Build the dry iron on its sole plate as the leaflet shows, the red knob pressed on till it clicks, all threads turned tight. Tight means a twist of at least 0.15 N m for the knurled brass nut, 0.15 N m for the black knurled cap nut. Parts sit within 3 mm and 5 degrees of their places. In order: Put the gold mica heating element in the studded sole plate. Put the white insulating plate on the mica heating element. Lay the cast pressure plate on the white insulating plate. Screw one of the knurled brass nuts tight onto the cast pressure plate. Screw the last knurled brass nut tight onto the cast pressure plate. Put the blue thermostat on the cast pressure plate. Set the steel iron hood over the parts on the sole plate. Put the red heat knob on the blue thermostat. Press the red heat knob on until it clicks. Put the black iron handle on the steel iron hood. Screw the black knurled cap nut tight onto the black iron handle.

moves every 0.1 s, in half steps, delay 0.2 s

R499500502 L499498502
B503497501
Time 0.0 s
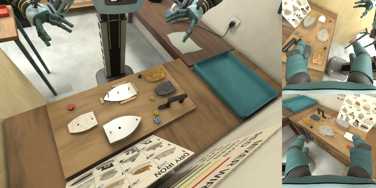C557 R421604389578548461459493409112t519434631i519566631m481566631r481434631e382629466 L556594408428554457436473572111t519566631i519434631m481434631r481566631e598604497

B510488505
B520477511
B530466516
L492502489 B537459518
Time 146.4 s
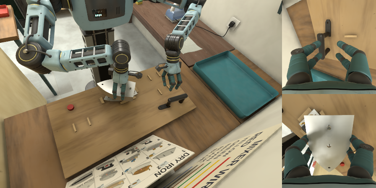C557 R492642349500600500496500400093t519446631i519555632m481554632r481446632e417600345 L557644358516590459468544584038t519527631i519473631m481473631r481527631e581580448

R495512538502440501500
R498510521500464500500
hold
hold
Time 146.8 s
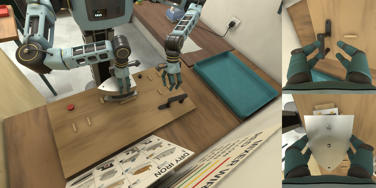C557 R491644358500600501546501411093t519446631i519555632m481554632r481446632e417600345 L557644358516590459468544584038t519527631i519473631m481473631r481527631e581580448

hold
R502502505
R505508507500502500500
R513518511
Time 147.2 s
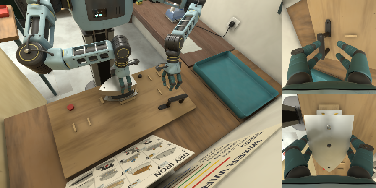C557 R492645358500600501549500413093t519446631i519555632m481554632r481446632e417600345 L557644358516590459468544584038t519527631i519473631m481473631r481527631e581580448

R515526510
R513534509
R508536506e511522510
R504532504
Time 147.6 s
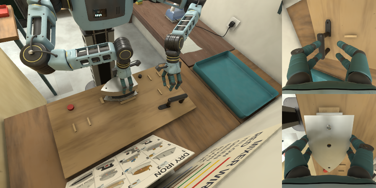C557 R494649360500600501549501413093t519446631i519555632m481554632r481446632e419602346 L557644358516590459468544584038t519527631i519473631m481473631r481527631e581580448

R501526503
R499518502
R497512501
R497512501
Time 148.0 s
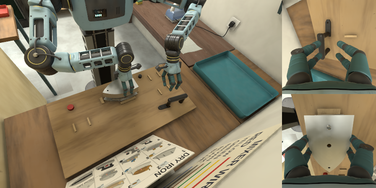C557 R495654360500600501549501413093t519446631i519555632m481554632r481446632e420604347 L557644358516590459468544584038t519527631i519473631m481473631r481527631e581580448

R497514501
R497516501
R497518501
R497516501
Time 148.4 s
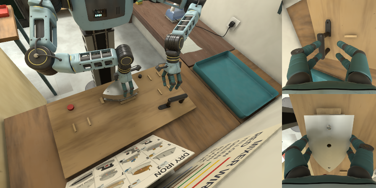C557 R495657360500600501549500413093t519446631i519555632m481554632r481446632e420605348 L557644358516590459468544584038t519527631i519473631m481473631r481527631e581580448

R499516502
R499512502
R499510502
Ri500453496
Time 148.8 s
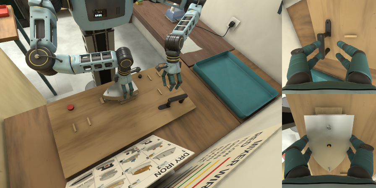C557 R495660360500600501549501413093t519446631i519555632m481554632r481446632e419606348 L557644358516590459468544584038t519527631i519473631m481473631r481527631e581580448

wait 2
R497500501t499523501i500464499m500464499r500534499
Rt500508501i500488501m500488501r500511501
Rt500499500i500501500m500501500r500499500
Rt500497500i500503500m500503500r500497500
Rt500495501i500504501m500504501r500495501
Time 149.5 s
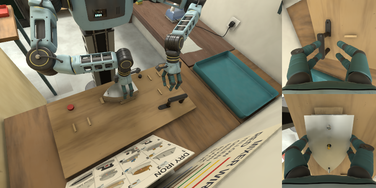C557 R495661360500600500549500413096t519445631i519557631m481556631r481445631e419607348 L557644358516590459468544584038t519527631i519473631m481473631r481527631e581580448

Rt500494500i500505500m500505500r500494500
hold
Ri500501500
hold
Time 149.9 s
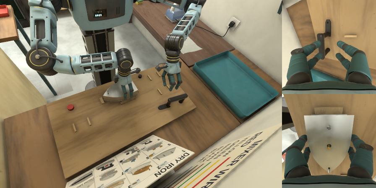C557 R495661360500600501549500413108t519438631i519562631m481561631r481439632e419607348 L557644358516590459468544584038t519527631i519473631m481473631r481527631e581580448

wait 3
R499494502
R499476502
R491456500498500499500t500506500i500495500m500494500r500505500
R459454484484492487500t500512500i500489500m500488500r500511500
R420464467470484474500t500512500i500489500m500488500
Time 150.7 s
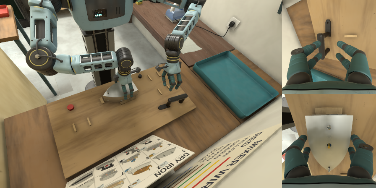C557 R495659360500600501549501413108t519438631i519562631m481562631r481438632e419607348 L557644358516590459468544584038t519527631i519473631m481473631r481527631e581580448

R383478453460476469500t500511500i500490500m500489500r500510500
R362488445461472471500t500512500i500490500m500489500r500510500
R356496439467470486500t500512500i500489500m500489500r500510500
R355500437473470500500t500511500i500490500m500489500r500510500
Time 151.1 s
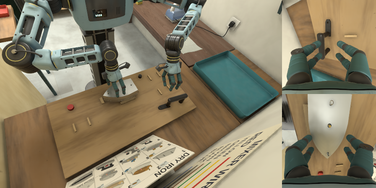C557 R482653354514598485555479419081t519452631i519550632m481549631r481450632e404602346 L557644358515590459468544584038t519527631i519473631m481473631r481527631e581580448

R358504436480472517500t500512500i500490500m500489500r500510500
R360506435485474530500t500506500i500489500m500488500r500510500
R362510436488476546500t500505500i500489500m500495500r500511500
R369514437490478555500t500504500i500495500m500495500r500505500
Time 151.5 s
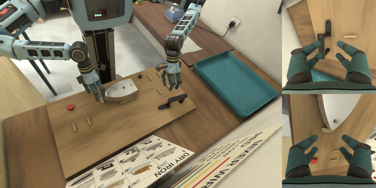C557 R458653343518594473568468434055t519467631i519538632m481536631r481461632e374593355 L557644358516590459468544584038t519527631i519473631m481473631r481527631e581580448

R383518444491482558500i500495500m500497500r500506500
R401520453491488554500t500507499i500490498m500488498r500510498
R426524465489492544500t500501499i500498499m500498499r500502499
R448524479491494531500t500499500r500500499
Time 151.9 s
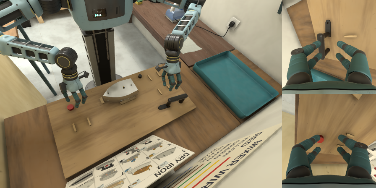C557 R436656333495595468583487446042t519471631i519530632m481530631r481470632e365588360 L557644358516590459468544584038t519527631i519473631m481473631r481527631e581580448

R470518487495498520500
Rr500499500
hold
R499500502499500502500
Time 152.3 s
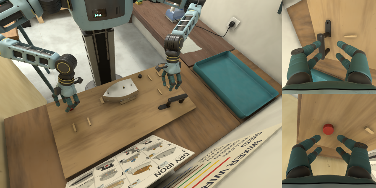C557 R427660329479591464586500449040t519472631i519528631m481528630r481472631e366589360 L557644358516590459468544584038t519527631i519473631m481473631r481527631e581580448

R501500503
hold
hold
hold
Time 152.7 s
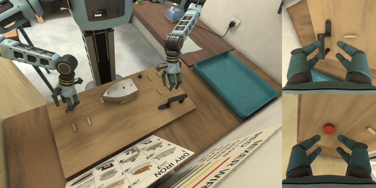C557 R427660329478591464586500449041t519472631i519529631m481528630r481471631e366589360 L557644358516590459468544584038t519527631i519473631m481473631r481527631e581580448

hold
R502498501
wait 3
R499506502
R499514502
R498524504
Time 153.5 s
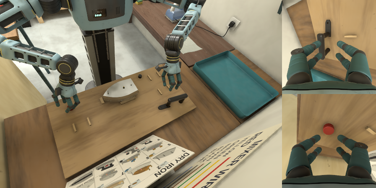C557 R427660328478591464586500449041t519472631i519529631m481528630r481471631e367589360 L557644358516590459468544584038t519527631i519473631m481473631r481527631e581580448

R498530504
R499528502
R499524502
R501514503
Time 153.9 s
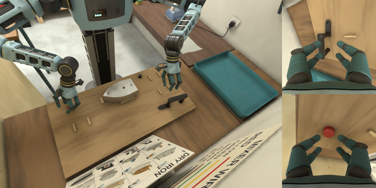C557 R427664329478591464586500449041t519472631i519529631m481528630r481471631e367591360 L557644358516590459468544584038t519527631i519473631m481473631r481527631e581580448

hold
hold
Rt500505500i500495500m500495500r500505500
Ri500490500m500490500r500510500
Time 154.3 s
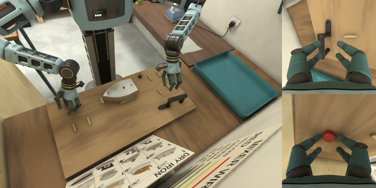C557 R427666329478591464586500449041t519472631i519529631m481528630r481471631e368592359 L557644358516590459468544584038t519527631i519473631m481473631r481527631e581580448

Rt500505500i500494501m500491501r500506501
Rt500505500i500496500m500496500r500504500
Rt500501500i500499500m500501500
Rt500506498i500490497m500492497r500509497
